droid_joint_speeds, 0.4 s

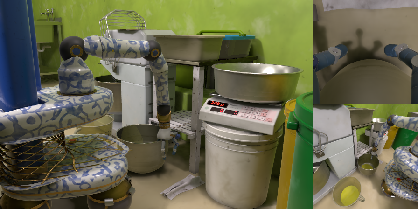R joints 16 85 11 83 -59 19 -111, 502 -80 135, 0 -9 -100, -89 45 -5, 65, tips 0 -41 147, 35 21 147, -35 19 147. Torso joints 136. Camera -414 -1027 769, 64 72 -26, 75 -66 1

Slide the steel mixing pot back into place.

[0.17, 0.01, 0.02, -0.03, -0.02, 0.02, -0.16, 0.64, 0.000, 0.000, 0.000, 0.000, 0.000, 0.000, -0.003, 0.002, 0.001, 0.000]
